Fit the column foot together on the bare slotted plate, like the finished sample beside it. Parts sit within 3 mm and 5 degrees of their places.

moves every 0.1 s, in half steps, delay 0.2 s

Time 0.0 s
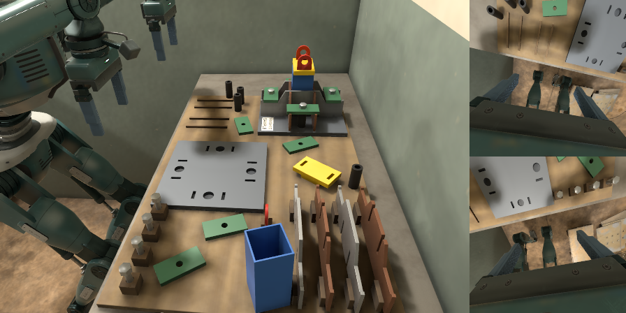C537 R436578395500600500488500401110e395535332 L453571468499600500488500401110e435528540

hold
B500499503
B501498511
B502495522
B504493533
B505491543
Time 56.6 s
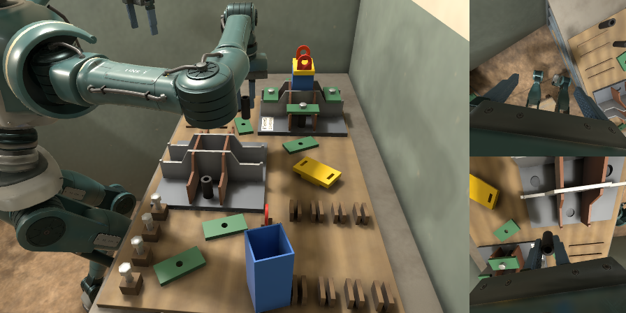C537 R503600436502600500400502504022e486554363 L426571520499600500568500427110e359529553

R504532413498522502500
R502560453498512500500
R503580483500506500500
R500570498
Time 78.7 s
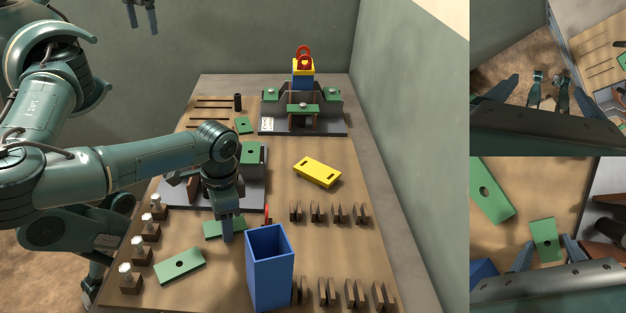C537 R489632367500600500476500597053e431557323 L426571520499600500568500427110e359529554

R500502500500500500490
R500500500500500500490
R500500500500500500490
hold
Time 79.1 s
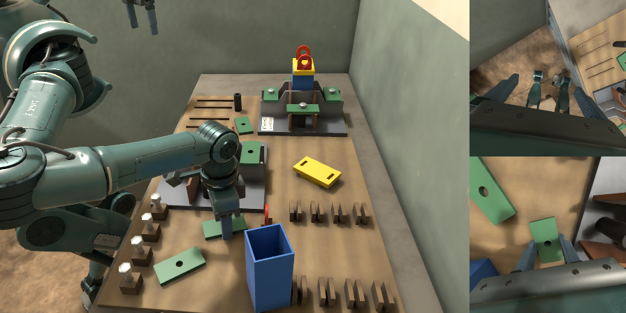C537 R489632367500600500476500597044e431557323 L426571520499600500568500427110e359529554

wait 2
R500484500e494508499
R500462500
R498428502
R494404509500504500500
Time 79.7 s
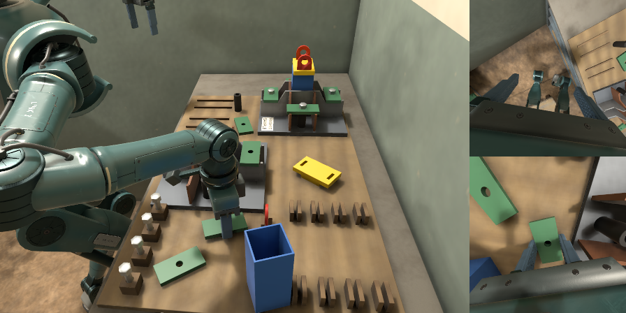C537 R489630367500600500476500597044e431558323 L426571520499600500568500427110e359529554

R486406530500514500500e502496500
R476424550500524500500e517502503
R468456572500532500500e532504505
R465484583500538502500e547498508
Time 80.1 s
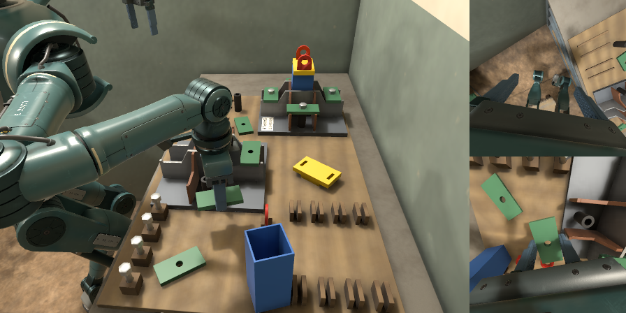C537 R486610373501600500486500599044e430557323 L426571520499600500568500427110e360530553

R468498572500534502500e548498512
R476502552500524500500e537500511
R487504527500514500500e522498508
R496508509e509500504
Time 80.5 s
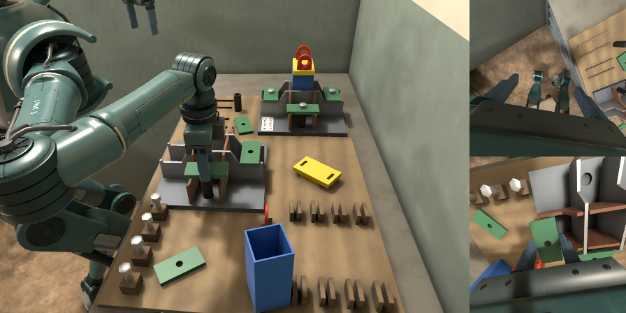C537 R480608387500600500507500600044e437557324 L426571520499600500568500427110e360529554

R500518502
R500526500
R500520500
hold
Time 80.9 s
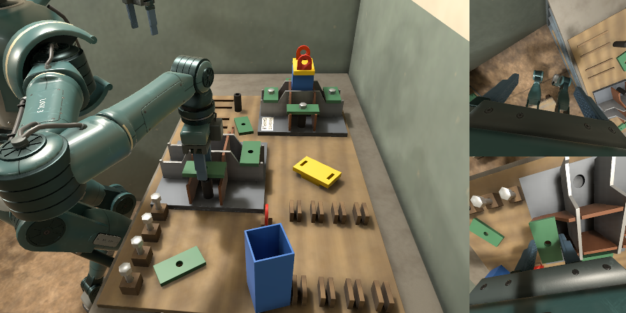C537 R479612389500600500511500599044e440556325 L426571520499600500568500427110e359529554

R500500500
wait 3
R500500500
R500504500
R500508500
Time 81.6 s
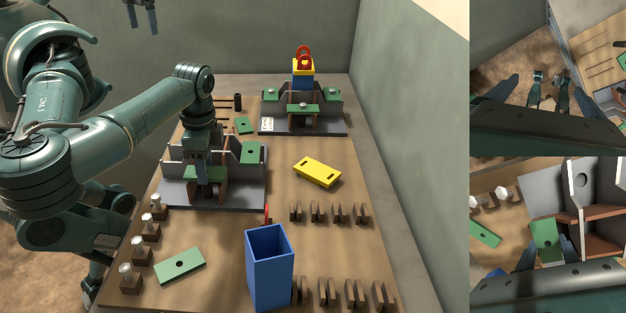C537 R479613389500600500511500599044e440556325 L426571520499600500568500427110e360529554

R500510500
R500510500
R498506500
hold
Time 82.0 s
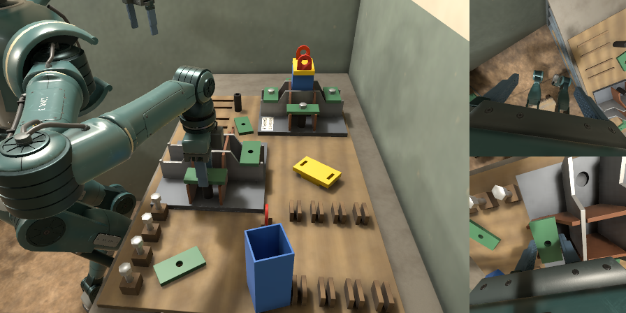C537 R479616389500600500511500599044e440556325 L426571520499600500568500427110e360529554

hold
hold
R500502500500500500515
hold
hold
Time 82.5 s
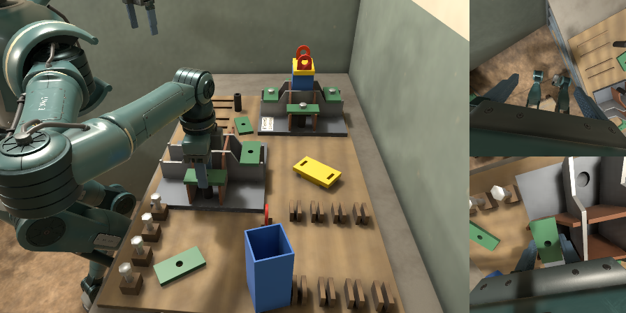C537 R479616389500600500511500599044e440556325 L426571520499600500568500427110e360529554

hold
hold
hold
R500484500
R500464502
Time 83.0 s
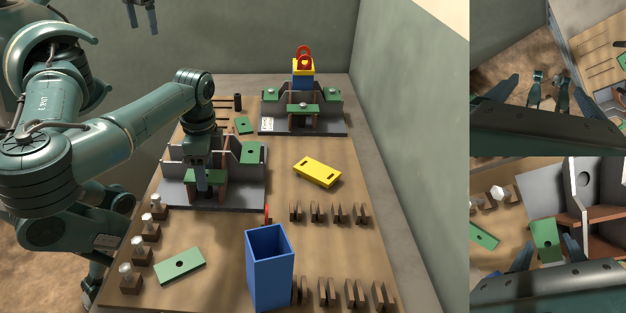C537 R479616389500600500511500599059e440556325 L426571520499600500568500427110e360529554

R502442510500492500500e513508503
R505432525500482500500e538510514
R517450560500458500500e580502532
R528478594500436500500
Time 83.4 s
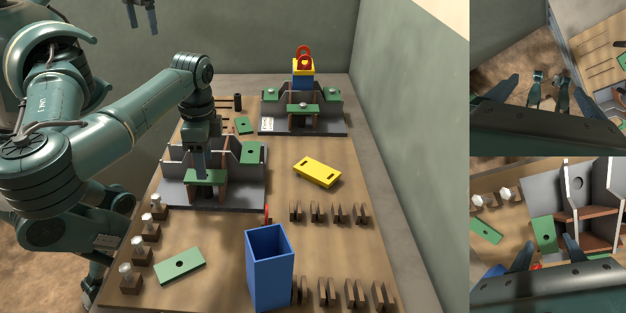C537 R479607391500600500508500600059e441556326 L426571520499600500568500427110e360529554

R533496618498420500500
R535498627500412500500
R536500631500410500500
R536500631500412500500
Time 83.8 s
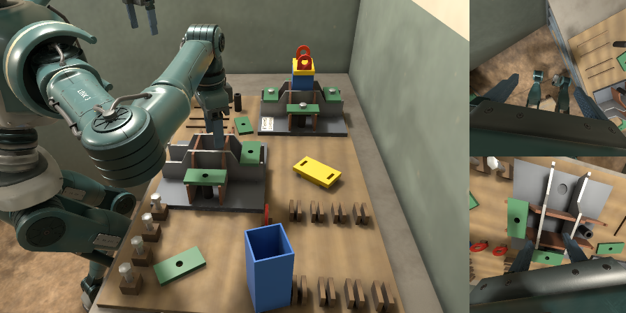C537 R485602412500600499459501591059e463555337 L426571520499600500568500427110e360529553

R536500631502412500500e579492620
R538500631502410500500e563486622
R538502629502410498500e551494624
R537510625502414498500e538504619
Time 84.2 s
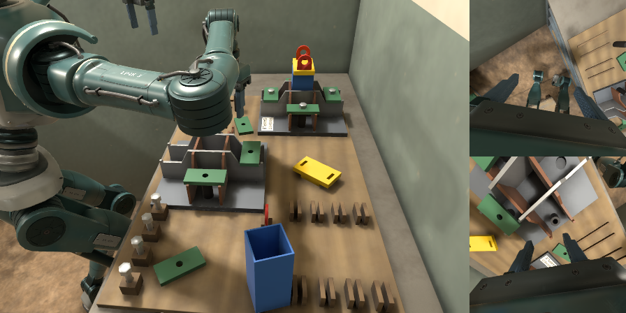C537 R494602443500600499408500539059e489553369 L426571520499600500568500427110e360529554

R530538604502430500500e525512599
R523566577502448500500e512520575
R515588542502472500500
R507592515502490498500
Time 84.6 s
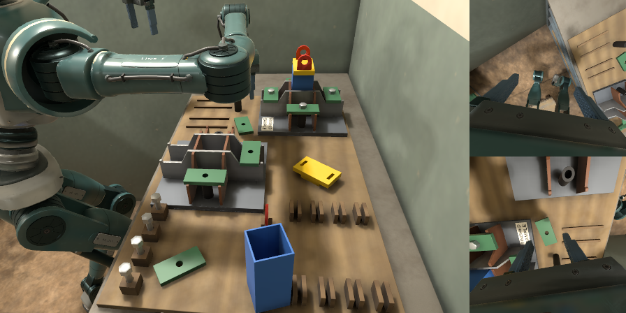C537 R500610466501600499401500488059e494555391 L426571520499600500568500427110e359529554

R504574499
R503546497
R502522498
hold
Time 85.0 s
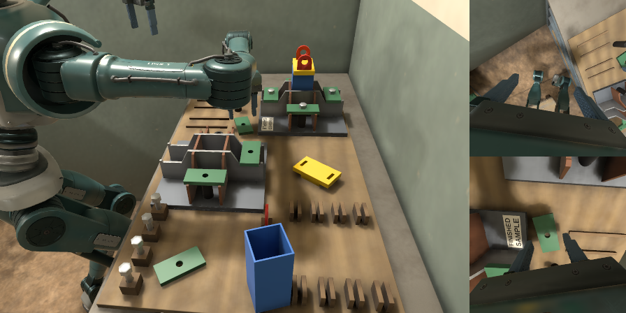C537 R501625467502600500401501483059e494561393 L426571520499600500568500427110e359529554

hold
hold
R500512500
R500524500
R500530500
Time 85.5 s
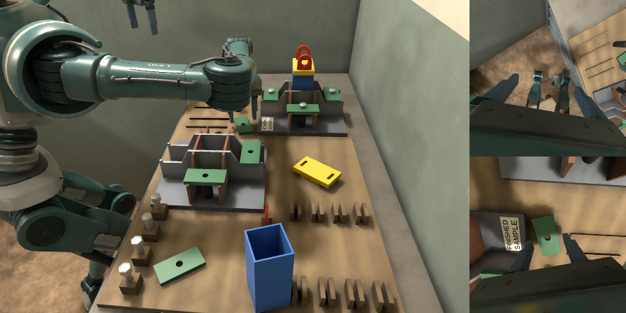C537 R501626467502600500401502483059e494562393 L426571520499600500568500427110e360529554

R500526500500500502460
R500516498500500502460
R500506500500500500460
R500500500500500500460
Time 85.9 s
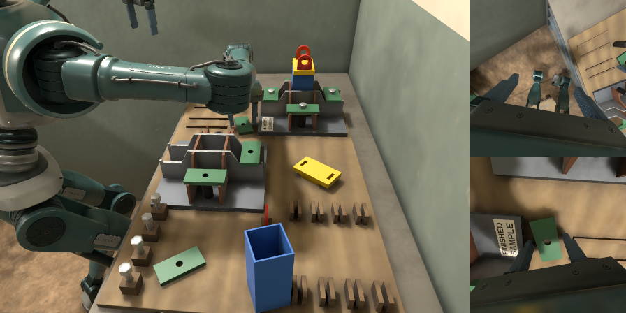C537 R501632467501600500401501483051e494564393 L426571520499600500568500427110e360529554

R500502500500500500490
R500500500500500500490
R500500500500500500490
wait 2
R500484498500498500500
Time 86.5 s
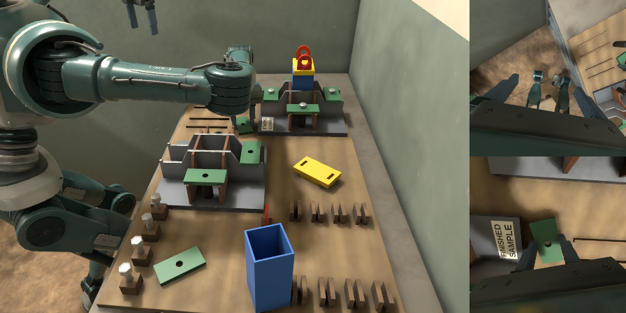C537 R501632467501600500401501483044e494564393 L426571520499600500568500427110e360529554

R497462495500492500500
R490428480500476500500
R479402459500456500500
R471402443500436500500
R467420431500422500500
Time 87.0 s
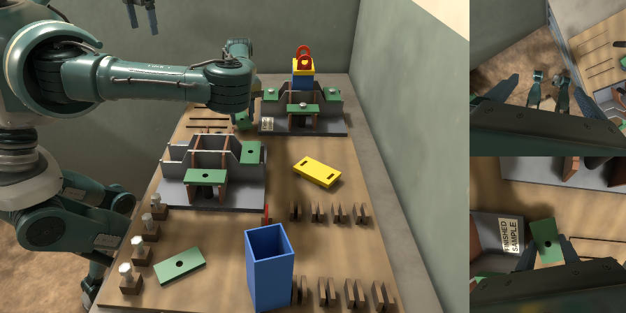C537 R500622464501600500404501471044e494559388 L426571520499600500568500427110e360529554

R464454426498416500500e483480430
R464482426498416500500e479490429
R462496428498416500500e472498428
R465498432500420500500e467498431
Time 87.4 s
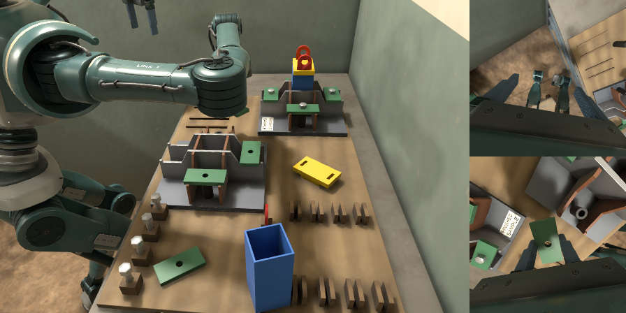C537 R492608450501600500435501424044e490555372 L426571520499600500568500427110e359529554

R472498445500436502500
R480500461498456502500
R490504480498476500500
R496510493
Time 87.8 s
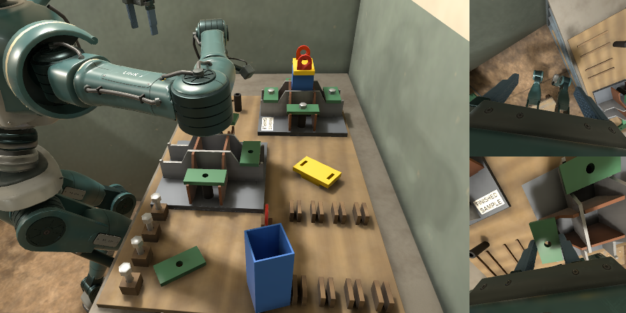C537 R486607438501600501478501402044e485555362 L426571520499600500568500427110e359529554

R500520500
R500526502
R500520500
R500508500
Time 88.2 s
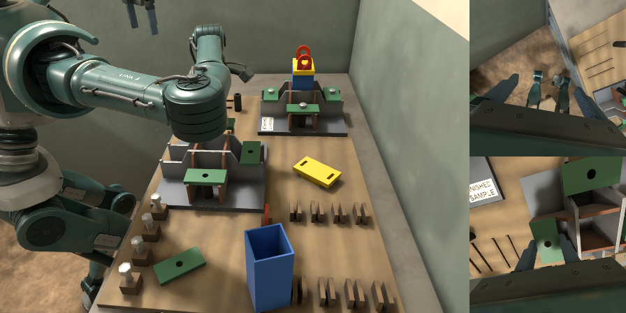C537 R485611435500600500489500401044e484556360 L426571520499600500568500427110e359529554

R500500500
hold
hold
R500502500
R502504500
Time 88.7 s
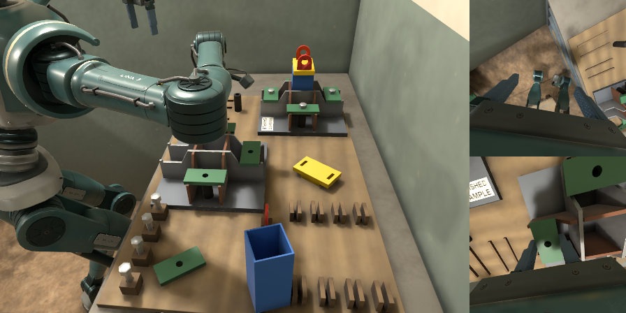C537 R485613435500600500488500401044e484556360 L426571520499600500568500427110e360529554

R502508500
R500510500
R498508500
R500504500
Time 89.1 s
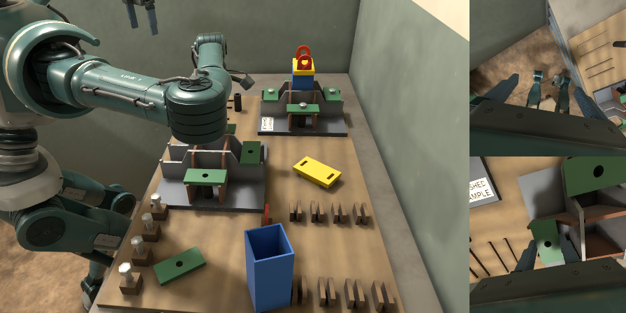C537 R485615435500600500488500401044e484557360 L426571520499600500568500427110e360529554

R500502500
hold
hold
R500502500500500500515
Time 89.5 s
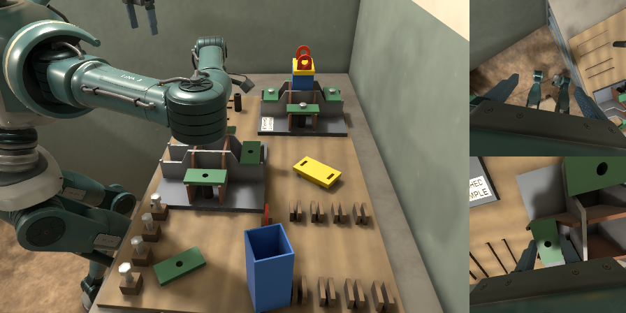C537 R485616435500600501488501401044e484557360 L426571520499600500568500427110e360529554

hold
hold
hold
hold
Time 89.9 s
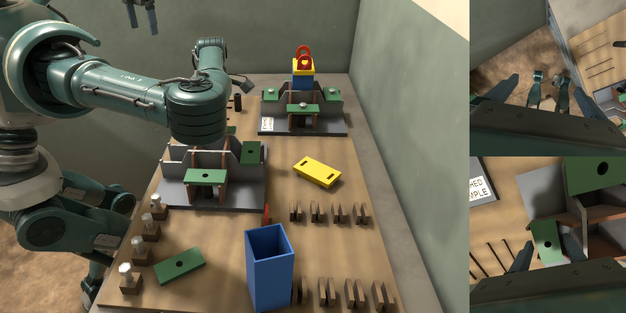C537 R485616435500600501488501401059e484557360 L426571520499600500568500427110e360529554

hold
R500484500 L499484494500502500500
R500462500 L499464486500506500500
R500436500 L498434464500512500500
R500422500 L495420448500516500500e517452474
R500444498 L495442458500512500500
